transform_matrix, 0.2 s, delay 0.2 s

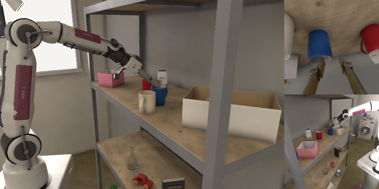R 552 288 1204, 74 21 -64, -27 96 0, 40. Camera 398 -757 1460, 9 95 -29, 100 -10 -1
matrix: -0.615 -0.274 0.740 0.552 -0.176 0.962 0.210 0.288 -0.769 -0.001 -0.639 1.204; gripper: 0.040

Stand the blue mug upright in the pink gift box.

matrix: -0.614 -0.274 0.740 0.562 -0.175 0.962 0.210 0.290 -0.770 -0.001 -0.639 1.186
